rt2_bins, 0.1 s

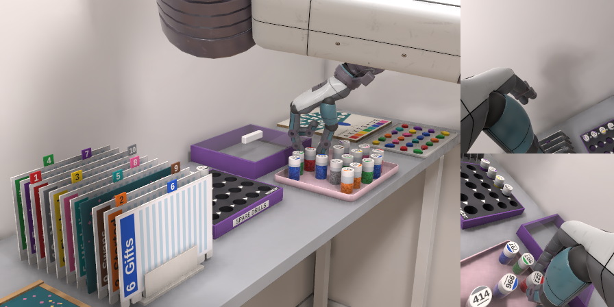R 782 -347 859, 0 0 -100, 92 40 0, 10, tips 22 36 153, 23 79 154, 9 54 92. L 831 66 1325, 0 0 -100, -100 0 0, 119, tips 22 14 152, 30 -130 154, 6 -130 154. Camera 145 890 1325, 54 -78 -33, -82 -57 0

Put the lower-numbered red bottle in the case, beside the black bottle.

0 128 128 136 128 128 128 255 128 129 127 128 127 127 128 128 128 128 128 128 128 128 128 0 128 128 128 128 128 128 128 128 128
